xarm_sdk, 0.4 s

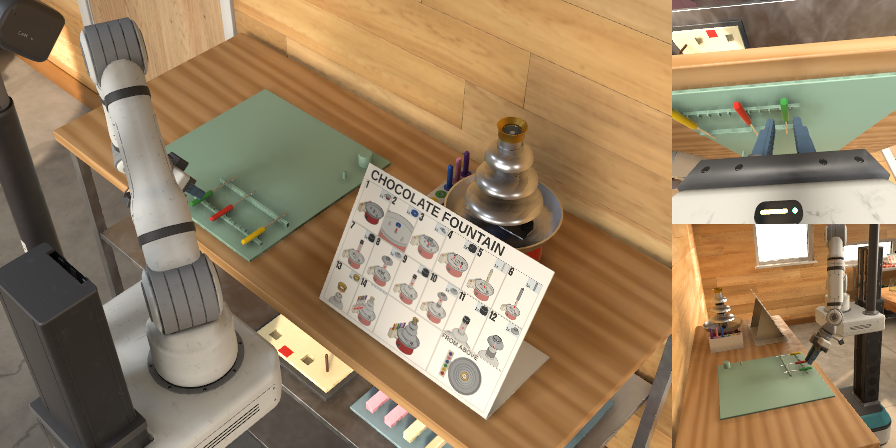R 380 425 59, 58 1 -82, -1 100 0, 26. Base. Camera -453 -906 1384, 50 53 -68, 71 -71 -3
arm.set_servo_cartesian([380.2, 425.2, 59.0, 179.8, 35.3, -179.4])
arm.set_gripper_position(197)
base.move(0.0, 0.0, 0.0)

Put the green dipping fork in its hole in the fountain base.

arm.set_servo_cartesian([379.3, 427.8, 41.2, 179.8, 35.2, -180.0])
